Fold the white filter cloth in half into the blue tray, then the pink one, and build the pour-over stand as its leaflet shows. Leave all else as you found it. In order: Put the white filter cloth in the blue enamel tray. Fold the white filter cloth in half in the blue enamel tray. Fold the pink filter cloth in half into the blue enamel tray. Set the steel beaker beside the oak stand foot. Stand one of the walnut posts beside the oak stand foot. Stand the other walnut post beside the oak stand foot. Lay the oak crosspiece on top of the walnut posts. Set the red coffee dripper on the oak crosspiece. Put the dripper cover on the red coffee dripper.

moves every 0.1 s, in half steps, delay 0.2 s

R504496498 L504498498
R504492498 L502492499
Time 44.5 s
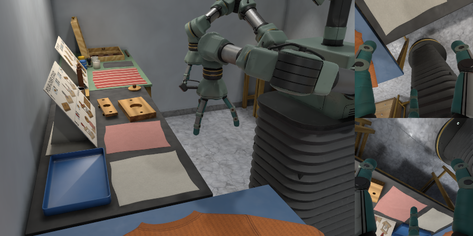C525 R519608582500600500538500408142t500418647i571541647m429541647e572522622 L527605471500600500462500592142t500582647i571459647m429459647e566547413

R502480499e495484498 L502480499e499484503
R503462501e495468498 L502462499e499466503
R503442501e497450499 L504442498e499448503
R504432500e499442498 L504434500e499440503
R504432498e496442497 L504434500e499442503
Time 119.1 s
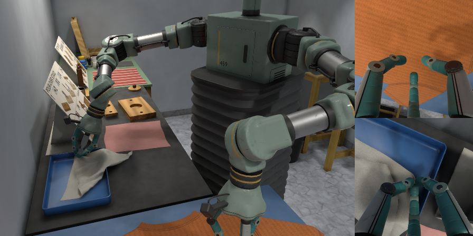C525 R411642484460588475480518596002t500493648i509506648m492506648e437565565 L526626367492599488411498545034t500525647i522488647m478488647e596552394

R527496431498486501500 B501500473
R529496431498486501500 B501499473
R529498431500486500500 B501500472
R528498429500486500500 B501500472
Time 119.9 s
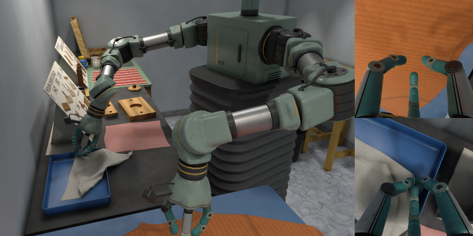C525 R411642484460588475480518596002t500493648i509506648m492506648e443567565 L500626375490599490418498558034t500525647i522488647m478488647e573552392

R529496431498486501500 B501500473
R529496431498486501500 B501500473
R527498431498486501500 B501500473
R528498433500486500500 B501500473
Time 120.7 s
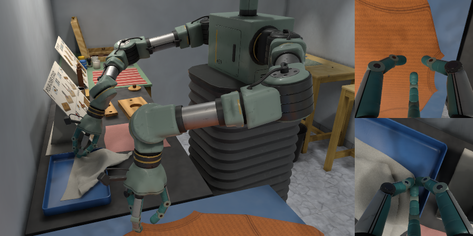C525 R411642484460588475480518596002t500493648i509506648m492506648e450568564 L476626387489599492428498569034t500525647i522488647m478488647e551552392

R527496436500486500500 B501499475
R527498439498488501500 B501500475
R527498439498488501500 B501500476
R526498441498488501500 B501500476
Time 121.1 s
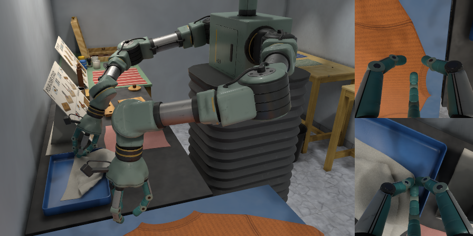C525 R411642484460589476480518596002t500493648i509506648m492506648e453569563 L466626393488599492433498574034t500525647i522488647m478488647e541552394

R525496440500488500500 B501500476
R525496444500488500500 B501500477
R525496444500490500500 B501500478
R526496446500490500500 B501499479
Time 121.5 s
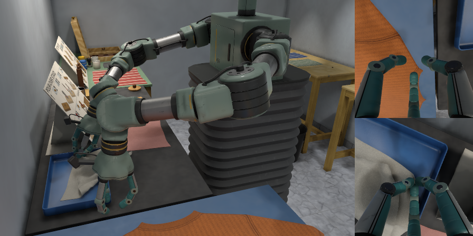C525 R411642484460588475480518596002t500493648i509506648m492506648e457569562 L456626400488599493438498579034t500525647i522488647m478488647e531552396

R522496448498490501500 B501500479
R521496450498490501500 B501500479
R520498451498490501500 B500500480
R521496450500490500500 B500499481
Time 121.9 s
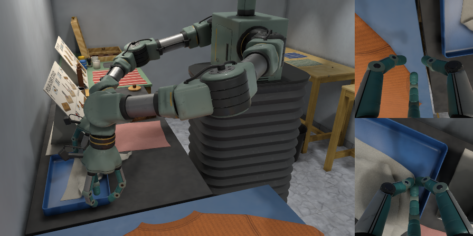C525 R411642483460588475480518596002t500493648i509506648m492506648e460570561 L448626407487599494443498582034t500525647i522488647m478488647e523552398

R522496455500490500500 B501500482
R521496458500492500500 B501500483
R517498459500492500500 B501500484
R518498461500492500500 L501498502 B500500484
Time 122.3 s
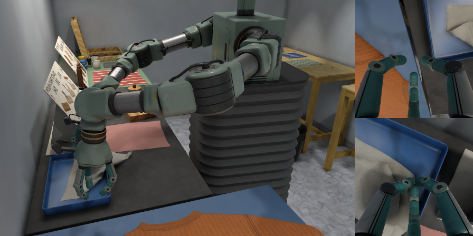C525 R411641483460588475480518596002t500493648i509506648m492506648e463570560 L442626414487599494448498585034t500525647i522488647m478488647e516551400

R517496464500492500500 B501500485
R516496467500494500500 B500500486
R516496467498494501500 B501500487
R515496472498494501500 B500500488
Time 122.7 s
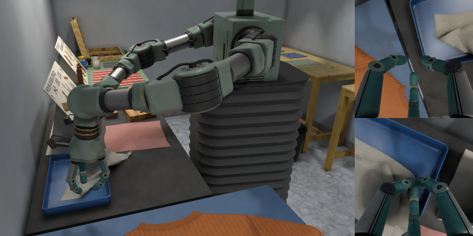C525 R411642483461589475480518596002t500493648i509506648m492506648e466571559 L436626419487599495451498587034t500525647i522488647m478488647e510552403

R515496472 B501500489
R512496476500494500500 B500500490
R511496478 B500500491
R510496481500496500500 B500500492
